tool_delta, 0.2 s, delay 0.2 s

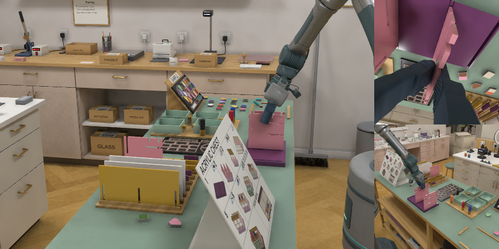R 283 526 1722, -33 94 6, -20 0 -98, 4. Base. Camera 1522, 0 30 95, 100 1 0

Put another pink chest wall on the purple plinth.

R503500509500500500496 B500500500
